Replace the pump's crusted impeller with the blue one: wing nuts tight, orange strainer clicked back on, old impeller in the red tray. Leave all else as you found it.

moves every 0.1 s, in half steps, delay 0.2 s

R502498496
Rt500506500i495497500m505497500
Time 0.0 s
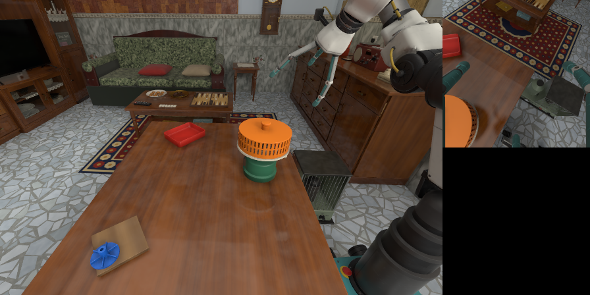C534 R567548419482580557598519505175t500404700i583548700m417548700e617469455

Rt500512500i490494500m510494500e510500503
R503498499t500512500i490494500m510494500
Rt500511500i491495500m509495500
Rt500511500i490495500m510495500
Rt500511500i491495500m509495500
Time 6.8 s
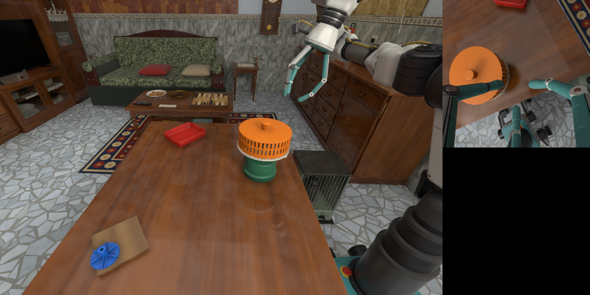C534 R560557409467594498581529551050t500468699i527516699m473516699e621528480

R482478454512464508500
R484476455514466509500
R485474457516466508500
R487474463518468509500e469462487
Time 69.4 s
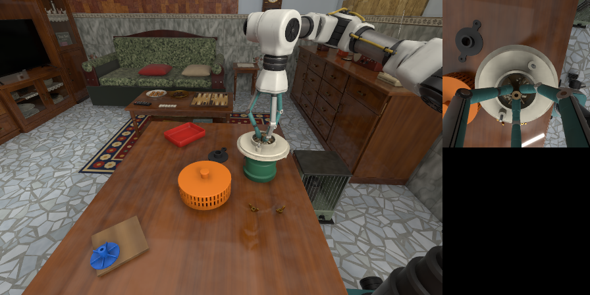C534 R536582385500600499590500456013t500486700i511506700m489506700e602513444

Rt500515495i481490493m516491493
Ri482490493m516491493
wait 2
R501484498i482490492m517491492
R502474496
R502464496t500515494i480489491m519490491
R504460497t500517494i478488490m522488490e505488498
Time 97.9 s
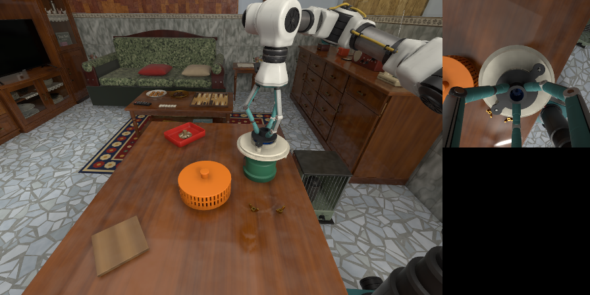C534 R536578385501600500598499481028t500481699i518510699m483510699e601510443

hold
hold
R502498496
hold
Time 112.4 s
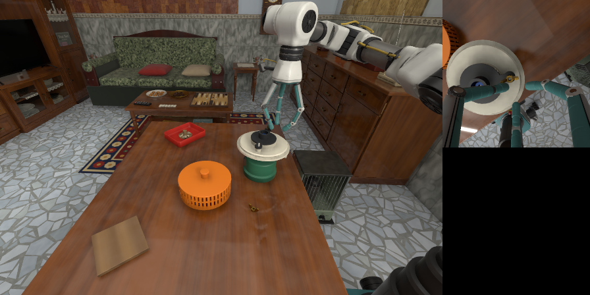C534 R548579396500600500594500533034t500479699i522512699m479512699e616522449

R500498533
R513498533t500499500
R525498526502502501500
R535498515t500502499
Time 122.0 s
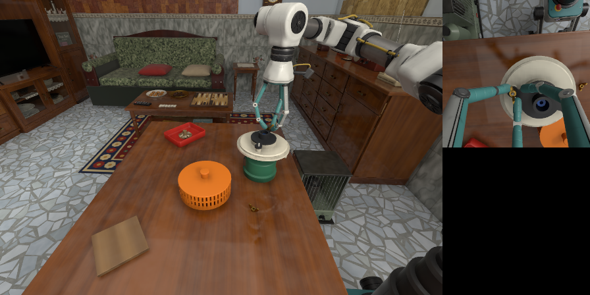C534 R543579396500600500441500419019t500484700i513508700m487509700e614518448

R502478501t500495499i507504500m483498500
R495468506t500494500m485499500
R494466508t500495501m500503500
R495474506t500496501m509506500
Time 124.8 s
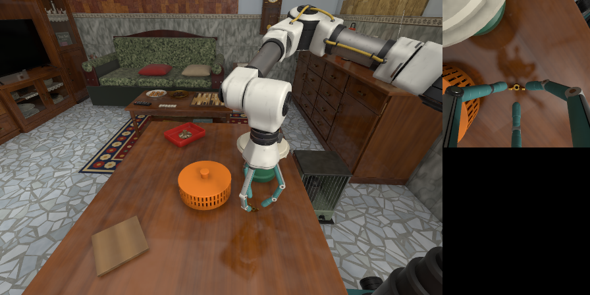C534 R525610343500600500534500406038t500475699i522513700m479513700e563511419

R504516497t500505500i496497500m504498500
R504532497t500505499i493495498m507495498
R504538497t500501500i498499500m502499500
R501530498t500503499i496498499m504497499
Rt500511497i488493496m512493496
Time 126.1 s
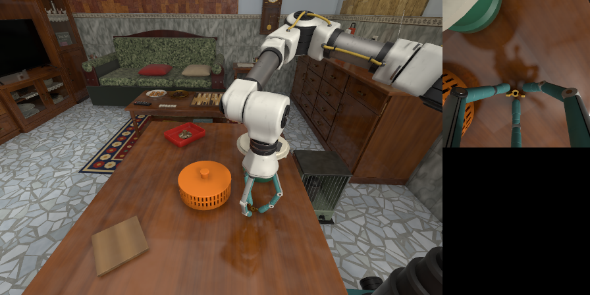C534 R525616343500600500534500406026t500481700i517510699m483510700e561514418

Rt500505500m504497500
Rt500506500i496498500m504497500
Rt500506500i495497500m501499500
Rt500501500
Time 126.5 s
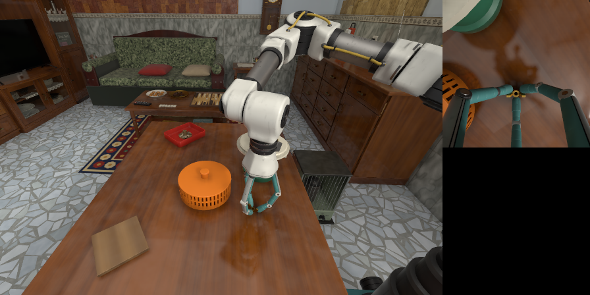C534 R525616343500600500534500406014t500487700i512507700m488507700e561514418

Rt500500499i495497499
Rt500505498i496498498m506497498
Rt500510497i491496496m511494496
hold
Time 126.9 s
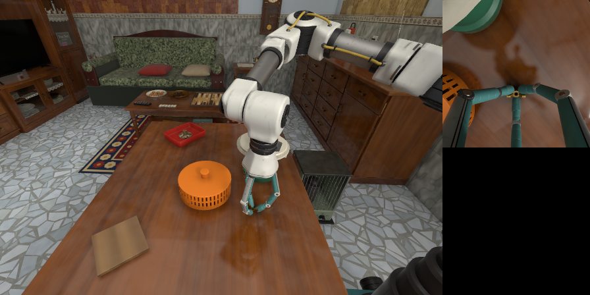C534 R525616343500600500534500406011t500489700i509505700m488507700e561514418

hold
Ri491495497
hold
hold
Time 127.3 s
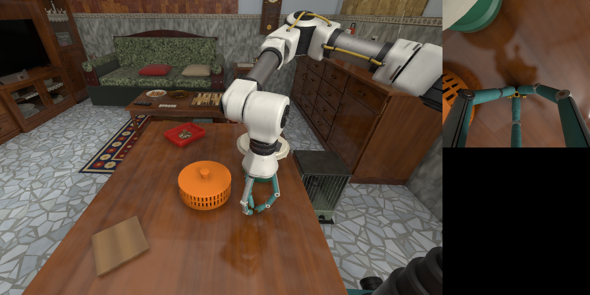C534 R525617343499600499534500406008t500491699i509505699m489506700e561514419

R503486499
R503466499503498499500e507484503
R504428502502488501500e518468509
R504398506500474500500e531456515
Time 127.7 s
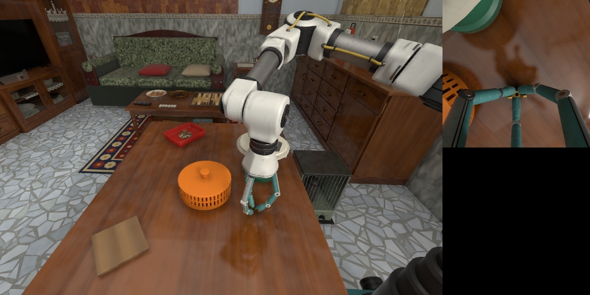C534 R525616343500600500534500406008t500492699i509505700m489507700e561514419

R504376515500458500500t500506498i490496496m510494496e539458521
R507370523501446498500e544462528
R508372535501440498500e549472532
R509374546501436498500e554474535
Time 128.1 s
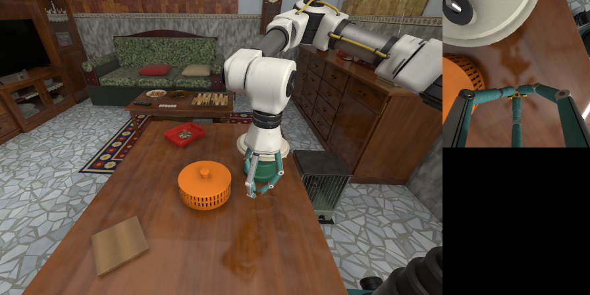C534 R525598345499600500550500413008t500492699i509504699m489507700e566507421

R511382561500436500500i490498496
R514396576502436501500
R516424595502442501500
R517452604503450499500
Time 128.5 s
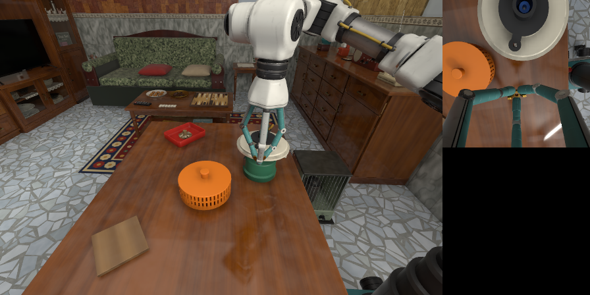C534 R527577354500600500579500438008t500492699i509505699m489507700e575502427

R514488587501466498500
R510512558
R507518528
R503510508503498499500
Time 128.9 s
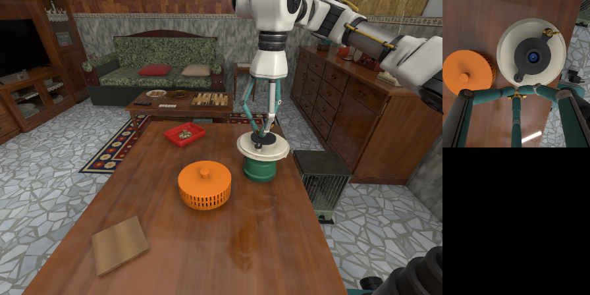C534 R529569369500600500592500461008t500492699i509505699m489507700e587505436

hold
R502498496
hold
hold
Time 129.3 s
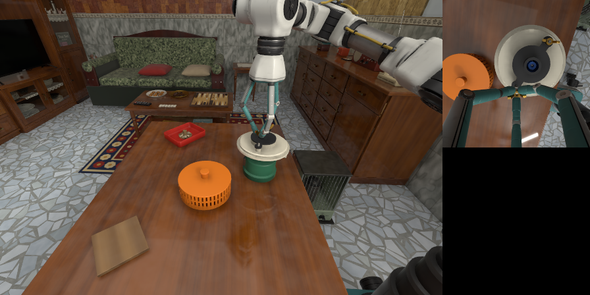C534 R529572373500600500593500464008t500492699i509505699m489507700e589507438

R502502496
R502504496
R502508496
R503508499499500502500
R503508499
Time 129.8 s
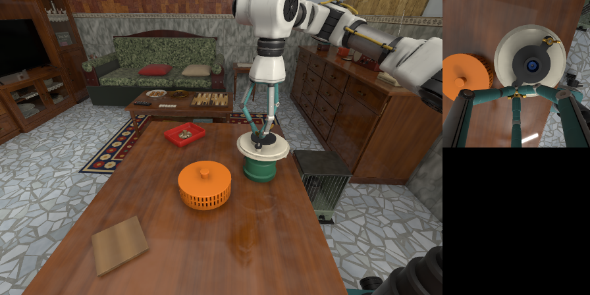C534 R529572373500600500593500464008t500492699i509505699m489507700e589507437

R503508499
R502510496t500505498i490497497m511494496
R502510496
R504510497
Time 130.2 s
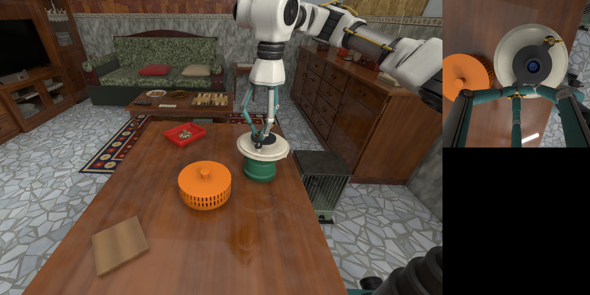C534 R529574373500600500593500464008t500492699i509505699m489507700e590508438

R503508499e507500503
R503510499
R501508498
R502508496
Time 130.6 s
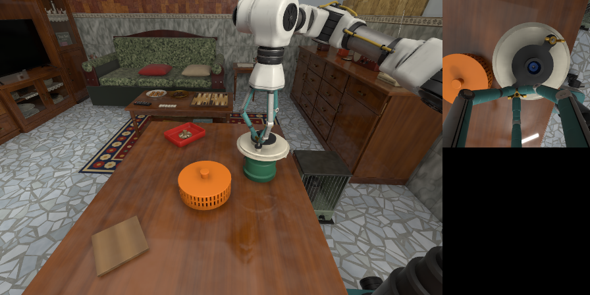C534 R530576373500600500593500464008t500492699i509505699m489507700e590509438

R501506498
R502506496
R502506496
R504506497
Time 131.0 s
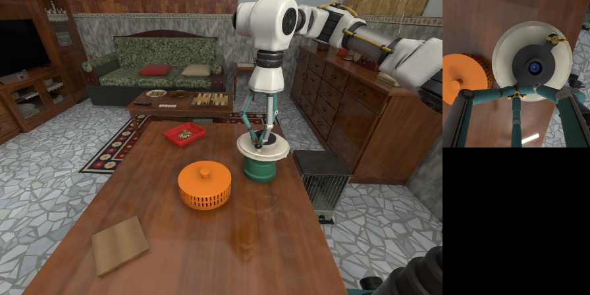C534 R529578373500600500593500464008t500492699i509505699m489507700e590509438

R503506499
Rt500504499i489498497m512495496
hold
hold
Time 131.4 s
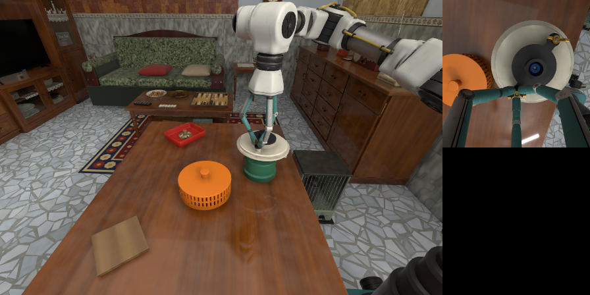C534 R529580373500600500593500464008t500492699i508505699m489507700e590509438

R503498495500516500500
R503498493500534500500
R503498493500558500500
R503498495500574500500
R504498495500586500500m510493496e504494500
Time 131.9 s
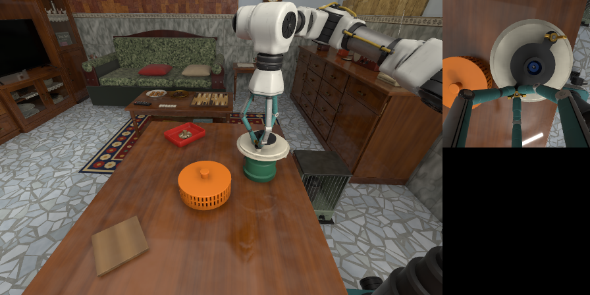C534 R530580373500600500591500459008t500491699i509505699m490507700e590509438

R503498495500586500500t500504499i491501497m507494497
R503498495500562500500t500501500i497500499m502498499
Rt500499500i501501500m500501500
Ri501502500m499501500
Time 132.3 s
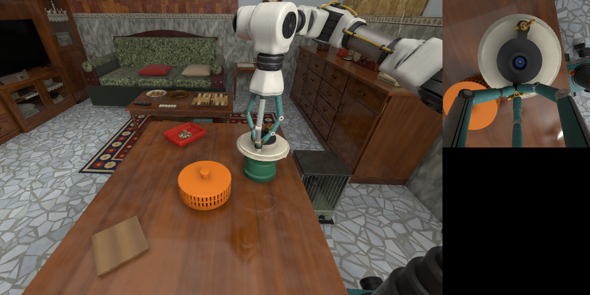C534 R530580373500600500560500420008t500491700i510503699m491508699e590508438

Rt500499499i501503500m498501500
Rt500498500i501503500m497501500
Rt500493500i504506501m495503500
Rt500488500i510511501m490504500
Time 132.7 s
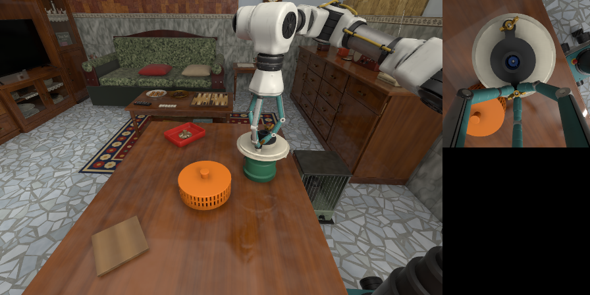C534 R530580373500600500548500412012t500489700i512502699m490509699e590508438

Rt500489500i511513500
Rt500494500i509512500m495501500
Ri502502500
Ri498498500
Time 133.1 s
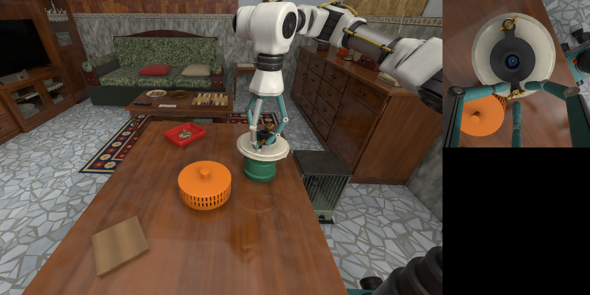C534 R530580372500600500548500412034t500477700i521511700m480512700e589508438

hold
Ri498498500
hold
hold
R515492492500504500500
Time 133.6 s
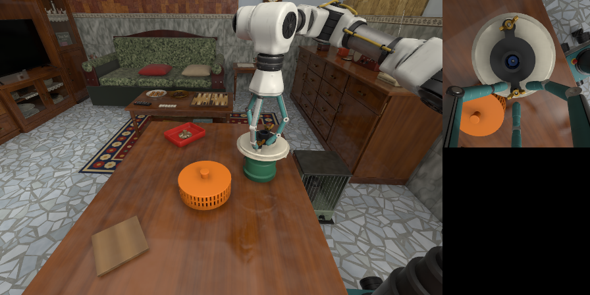C534 R530580372500600500548500412036t500476700i521512700m479512700e589508438

R528490487500506500500
R537490483500506500500
R537494478500504500500
R529496472500504500500
R519498465
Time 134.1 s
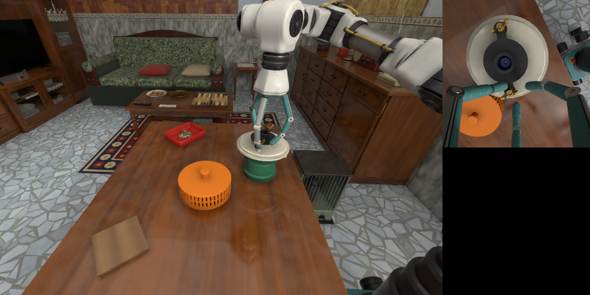C534 R533579371500600500546500411036t500476700i521512700m479512700e591508438

R507498463500502500500
R493498463500502500500
R480498468500504500500
R471498477t500503499e477490484
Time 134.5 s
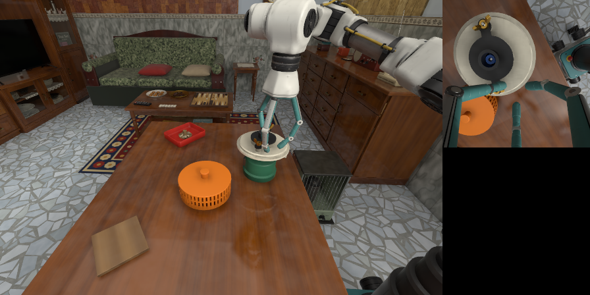C534 R537579367500600500544500410037t500474700i521512700m479512700e589507437

R464498492e485494490
R464498505499502502500e494498495
R471498519
R483498530500504500500
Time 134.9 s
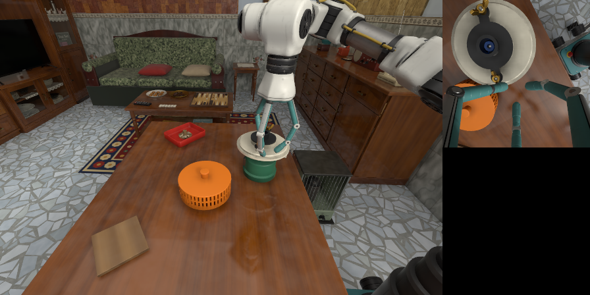C534 R533579362500600500542500409035t500477699i521512700m479512700e584504434

R497498534t500497501
R510498534
R523498527502502501500t500496501
R533498518t500496501
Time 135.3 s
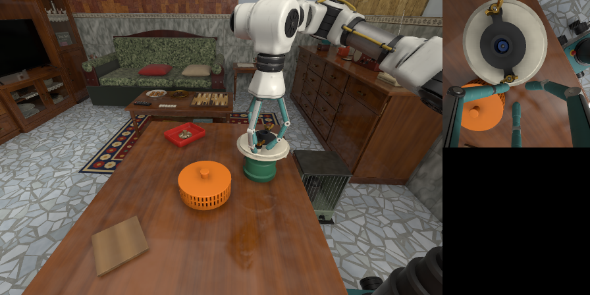C534 R529579366500600500541500409034t500479699i521512700m479512700e585505435

R539498503500504500500
R538498490t500498501
R530498475500504500500
R519498465t500502500
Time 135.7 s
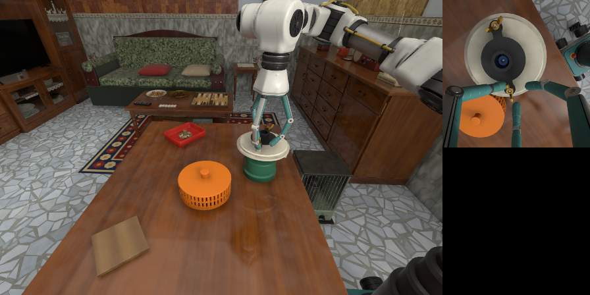C534 R533579370500600500540500408037t500474700i521512700m479512700e590507438

R506498461500502500500
R492498461500502500500t500505499
R480498468t500505498
R469498476500504500500t500506498
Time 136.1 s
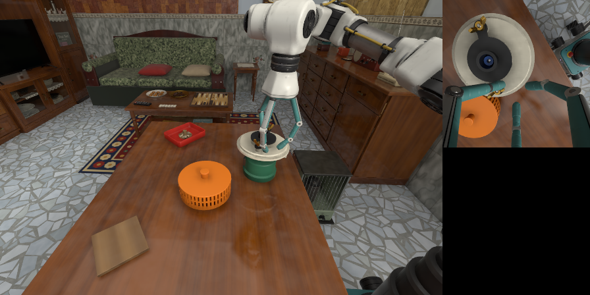C534 R537579366500600500538500407039t500471701i521512700m479512700e589506437

R466498492e484492488
R464496505
R473496520499502502500
R483498530t500498501
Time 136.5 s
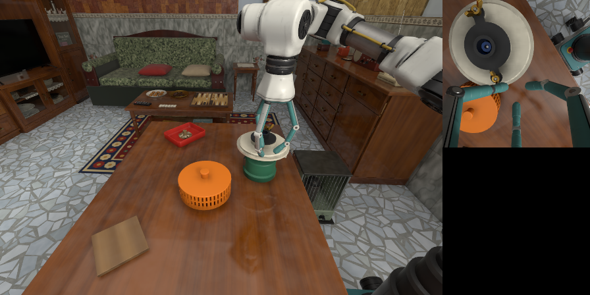C534 R532579362500600500536500407034t500478699i521512700m479512700e584504434

R496500536500504500500t500497501
R509500536t500495501
R523498527t500494501
R534498517500502500500t500494501
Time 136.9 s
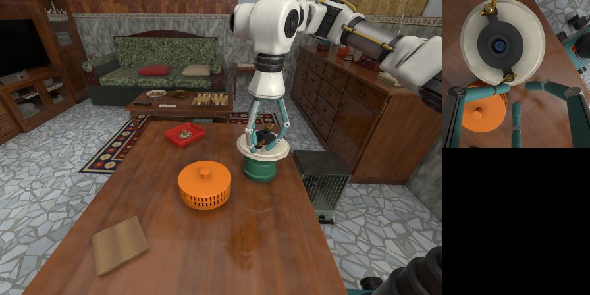C534 R528579366500600500535500406033t500480699i521512700m479512700e585505435

R537498502
R538498490500504500500
R530498475
R521498466500504500500t500502500
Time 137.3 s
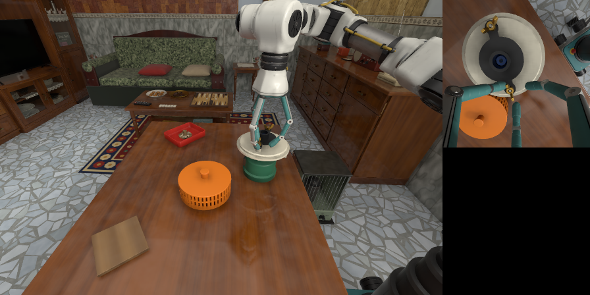C534 R532579370500600500533500406038t500473700i521512700m479512700e590507438

R506498461t500503500
R492498461500502500500t500505499
R478496467500502500500
R469496476500504500500t500506499e474488481
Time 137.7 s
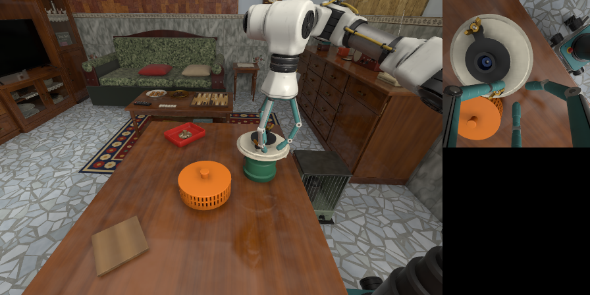C534 R536579366500600500531500405039t500471700i521512700m479512700e589507437

R466496492e484492488
R466498506
R473498520500502500500
R483500532t500498500
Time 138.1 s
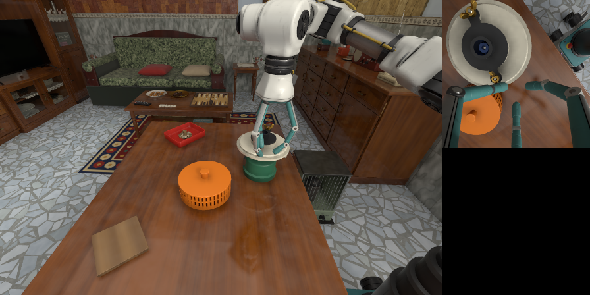C534 R532579362500600500530500404035t500478699i521512700m479512700e584504433

R496498536502504501500t500497500
R510498534t500496501
R523498527t500495501
R532498516500502500500t500495501
